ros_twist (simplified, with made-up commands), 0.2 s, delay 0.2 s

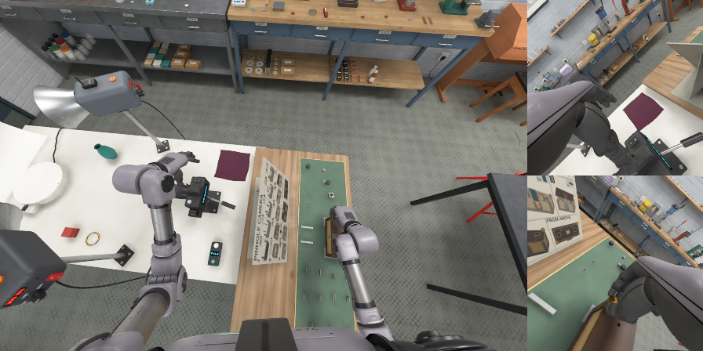R 313 -327 115, 0 1 -100, 100 -6 0, 9, tips 14 34 124, 21 58 125, 5 58 125, -12 42 56, -28 40 51. L 480 270 319, 0 0 -100, -94 34 0, 96, tips 15 12 123, 26 -105 124, 5 -106 125, -16 -106 122, -40 -102 103. Base. Head -3 69. Camera 216 -3 939, 36 -2 -93, -5 -100 0

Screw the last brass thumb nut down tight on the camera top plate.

right_twist: {linear: {x: 0.002, y: -0.001, z: -0.004}, angular: {x: -0.04, y: -0.01, z: -1.91}}
right_gripper: {position: 0.000}
right_thumb: {thumb_x: 0.000, thumb_y: 0.000, thumb_z: 0.000}
right_index: {index_x: 0.000, index_y: 0.000, index_z: 0.000}
right_middle: {middle_x: 0.000, middle_y: 0.000, middle_z: 0.000}
right_ring: {ring_x: -0.001, ring_y: 0.006, ring_z: -0.001}
right_little: {little_x: 0.000, little_y: 0.000, little_z: 0.000}
left_twist: {linear: {x: 0.000, y: 0.000, z: 0.000}, angular: {x: 0.00, y: 0.00, z: 0.00}}
left_gripper: {position: 0.096}
left_thumb: {thumb_x: 0.000, thumb_y: 0.000, thumb_z: 0.000}
left_index: {index_x: 0.000, index_y: 0.000, index_z: 0.000}
left_middle: {middle_x: 0.000, middle_y: 0.000, middle_z: 0.000}
left_ring: {ring_x: 0.000, ring_y: 0.000, ring_z: 0.000}
left_little: {little_x: 0.000, little_y: 0.000, little_z: 0.000}
cmd_vel: {linear: {x: 0.000, y: 0.000}, angular: {z: 0.00}}
head: {pan: 0.00, tilt: 0.00}
